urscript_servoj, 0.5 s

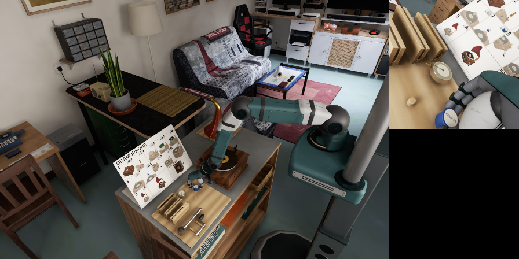R joints -23 79 86 -22 0, 584 242 31, 0 0 -100, 92 39 0, 26, tips 15 25 124, 24 65 125, 7 66 125. Torso joints 925. Base. Camera -7 891 1107, 52 -60 -60, -79 -61 -7
servoj([-0.4055, 1.3833, 1.5091, -0.3923, 0.0012])
rq_move(186)
set_thumb([0.015, 0.025, 0.124])
set_index([0.024, 0.065, 0.125])
set_middle([0.007, 0.066, 0.125])
set_torso([0.925])
set_base([0.000, 0.000, 0.0000])

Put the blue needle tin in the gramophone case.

servoj([-0.3630, 1.2184, 1.6504, -0.3721, -0.0013])
rq_move(225)
set_thumb([0.016, 0.032, 0.123])
set_index([0.023, 0.062, 0.125])
set_middle([0.007, 0.062, 0.124])
set_base([0.000, 0.000, 0.0003])
